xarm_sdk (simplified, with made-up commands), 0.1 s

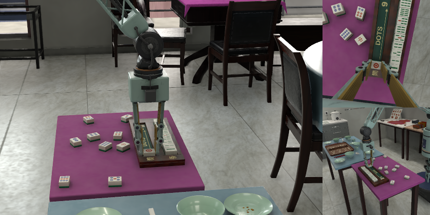R 833 410 49, 0 0 -100, 90 44 0, 37. Base. Camera 1344 -1051 736, -29 90 -34, 95 31 0
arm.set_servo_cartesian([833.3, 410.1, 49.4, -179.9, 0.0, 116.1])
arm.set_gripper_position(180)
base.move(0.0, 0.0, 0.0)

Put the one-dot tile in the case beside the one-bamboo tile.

arm.set_gripper_position(263)
base.move(0.0, -0.1, 0.0)
